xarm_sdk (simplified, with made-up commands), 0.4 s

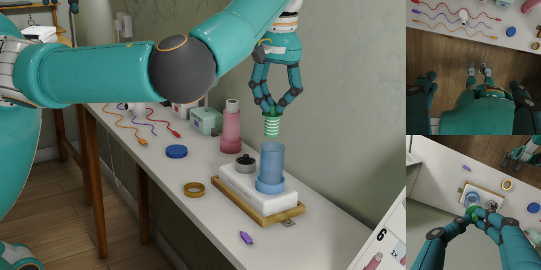R 477 -454 233, 0 0 -100, -29 96 0, 3, tips 0 -10 145, 12 11 147, -12 9 147. L 289 91 368, 1 0 -100, 0 -100 0, 126, tips 0 75 145, 12 -74 147, -12 -74 147. Camera -170 -1062 572, 56 72 -42, 79 -61 1
right.set_servo_cartesian([476.8, -454.3, 233.4, -179.9, 0.3, -163.0])
right.set_gripper_position(21)
right.move_thumb(0.0, -10.3, 145.2)
right.move_index(11.5, 10.5, 146.6)
right.move_middle(-11.5, 9.2, 146.6)
left.set_servo_cartesian([289.3, 91.0, 368.5, 179.8, -0.4, 0.1])
left.set_gripper_position(850)
left.move_thumb(0.0, 75.1, 145.4)
left.move_index(11.5, -74.0, 146.6)
left.move_middle(-11.5, -74.0, 146.6)

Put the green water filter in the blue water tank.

right.set_servo_cartesian([476.9, -460.4, 223.4, -179.5, 0.1, -163.0])
right.set_gripper_position(0)
right.move_thumb(0.0, -7.7, 144.1)
right.move_index(11.5, 8.7, 146.0)
right.move_middle(-11.5, 7.7, 146.2)
left.set_servo_cartesian([289.7, 91.3, 368.1, 179.8, -0.4, 0.1])
